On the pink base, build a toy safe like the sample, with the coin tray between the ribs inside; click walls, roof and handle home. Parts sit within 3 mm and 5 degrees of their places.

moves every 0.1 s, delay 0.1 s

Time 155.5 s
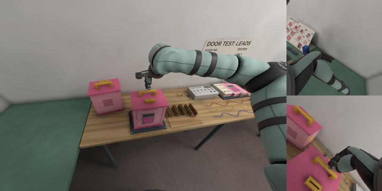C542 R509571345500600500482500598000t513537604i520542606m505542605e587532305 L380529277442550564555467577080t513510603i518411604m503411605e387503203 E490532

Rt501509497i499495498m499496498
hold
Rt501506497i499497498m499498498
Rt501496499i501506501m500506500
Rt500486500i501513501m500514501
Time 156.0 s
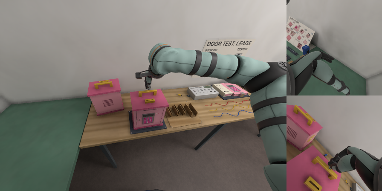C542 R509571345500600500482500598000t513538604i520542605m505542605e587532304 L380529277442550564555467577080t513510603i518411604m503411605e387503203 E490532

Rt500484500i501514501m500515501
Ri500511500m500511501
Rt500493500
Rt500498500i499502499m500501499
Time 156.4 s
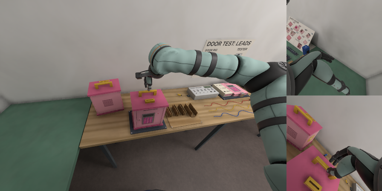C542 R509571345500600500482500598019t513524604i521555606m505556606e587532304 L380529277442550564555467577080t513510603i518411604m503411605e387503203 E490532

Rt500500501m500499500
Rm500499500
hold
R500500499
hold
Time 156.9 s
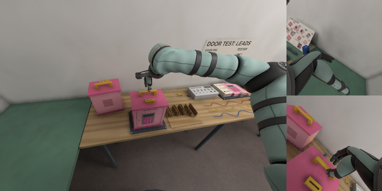C542 R509571345500600500482500598022t513522605i520557605m505556606e587532304 L380529277442550564555467577080t513510603i518411604m503411605e387503203 E490532

R501502499
R501505499
R501507499
R501509499
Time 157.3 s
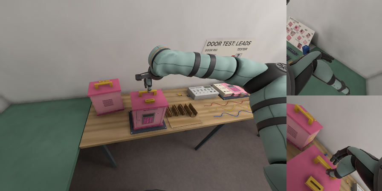C542 R509573345500600500482500598022t513522605i520557605m505556606e587533305 L380529277442550564555467577080t513510603i518411604m503411605e387503203 E490532

R501507499
R501504499
R501502499
hold
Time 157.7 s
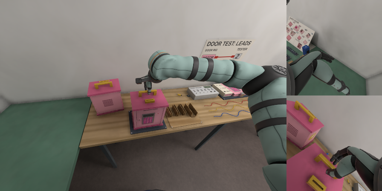C542 R509576345500600500482500598022t513522605i520557605m505556606e587535305 L380529277442550564555467577080t513510603i518411604m503411605e387503203 E490532

hold
Rt500502500m500499500
Rt500506500i500496500m500495500
hold
Rt500506500i500496500m500494500
Rt500506500i500495500m500494500
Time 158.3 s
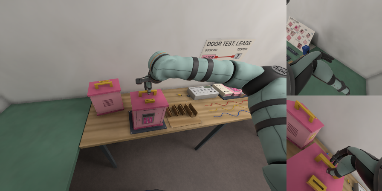C542 R509576345500600500482500598015t513526605i520554605m505553606e587535305 L380529277442550564555467577080t513510603i518411604m503411605e387503203 E490532

Rt500506499i500495500m500494499
Rt500500499i500495500m500499499
Rt500503499i500499500m500497499
R500499499t500509498i499498499m500495498
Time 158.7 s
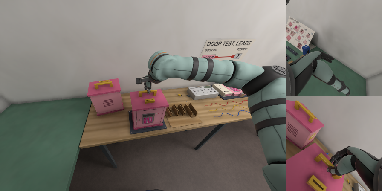C542 R509576345500600500482500598009t513528605i521550606m505550606e587535305 L380529277442550564555467577080t513510603i518411604m503411605e387503203 E490532

Rt501515496i499496498m500493497
Rt502517494i499494497m499492496
Ri499494498
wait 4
R501498499
R501497499
hold
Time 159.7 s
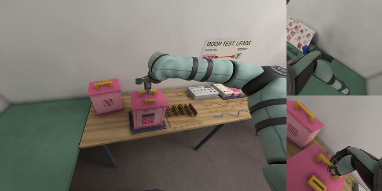C542 R509576345500600500482500598007t513530605i520550605m505550606e587535305 L380529277442550564555467577080t513510603i518411604m503411605e387503203 E490532

R501496499
hold
hold
R500497499
R500498499
R501499499
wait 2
Rt501508498i499497499m500496499
Rt501500500i500500501m500499500
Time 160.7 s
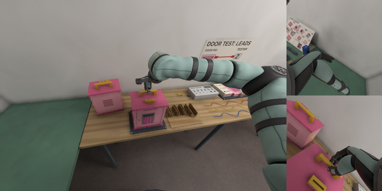C542 R509576345500600500482500598009t513529605i520551606m505550606e587535305 L380529277442550564555467577080t513510603i518411604m503411605e387503203 E490532

Rt500499500i500501500m500501500
Rt500499500i500502500m500502500
Rt500498499i500502499m500502499
Rt500498500i500503500m500503500
Rt500491499i500508500m500508499
Rt500487500i500513500m500513500
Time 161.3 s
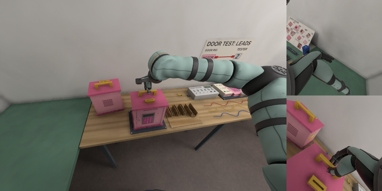C542 R509576345500600500482500598014t513527605i520553605m505553606e587535305 L380529277442550564555467577080t513510603i518411604m503411605e387503203 E490532

Rt500483500i500517500m500516500
Rt500482500i500519500m500518500
Ri500512500m500512500
hold
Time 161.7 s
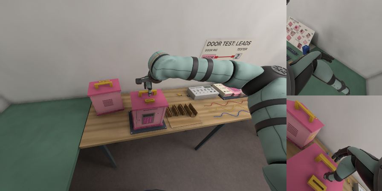C542 R509576345500600500482500598051t513508605i520573606m505572606e587535305 L380529277442550564555467577080t513510603i518411604m503411605e387503203 E490532

hold
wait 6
R501499499
R501497499
R500493499
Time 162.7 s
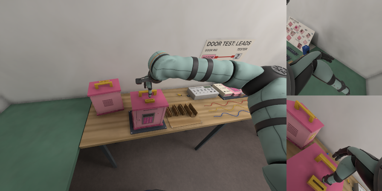C542 R509577345500600500482500598059t513503605i520576605m505575606e587535305 L380529277442550564555467577080t513510603i518411604m503411605e387503203 E490532

R501484498
R503473498501499499500
R508468496501498497500
R516469494502497495500
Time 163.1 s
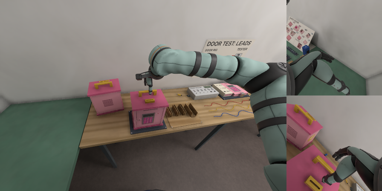C542 R509570344500600500481500598059t513503605i520576605m505575606e587532304 L380529277442550564555467577080t513510603i518411604m503411605e387503203 E490532

R525474491503495492500
R534482488504492489500
R540488486504491488500
R542491485504491487500
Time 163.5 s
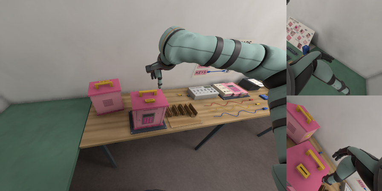C542 R520560341512599506473498596059t513503605i520576605m505575606e594526299 L380530277442550564555467577080t513510603i518411604m503411605e387503203 E490532

R542492485505491486500
R542492485505491486500
R542492486504491486500
R541492486504492486500
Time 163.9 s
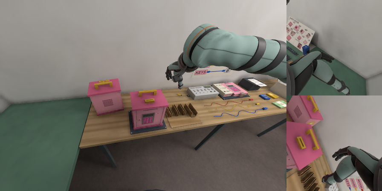C542 R538556335529594516460497591059t513503605i520576605m505575606e607524288 L380529277442550564555467577080t513510603i518411604m503411605e387503203 E490532

R534494488504493489500
R523495491502495492500
R513497495501498495500
R505498498
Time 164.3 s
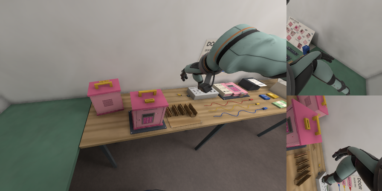C542 R553554331542587525450499586059t513503605i520576605m505575606e616524277 L380529277442550564555467577080t513510603i518411604m503411605e387503204 E490532

hold
hold
hold
hold
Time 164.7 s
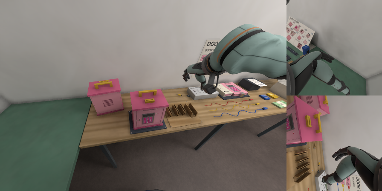C542 R554553331543587526449500586059t513503605i520576605m505575606e617524276 L380529277442550564555467577080t513510603i518411604m503411605e387503203 E490532

hold
hold
hold
hold
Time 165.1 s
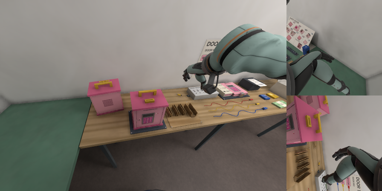C542 R554553331543587525449500586059t513503605i520576605m505575606e617524276 L380529277442550564555467577080t513510603i518411604m503411605e387503204 E490532

hold
hold
hold
hold
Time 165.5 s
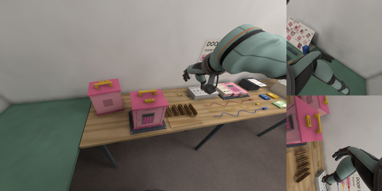C542 R554553331543587525449500586059t513503605i520576605m505575606e617524276 L380529277442550564555467577080t513510603i518411604m503411605e387503203 E490532

done
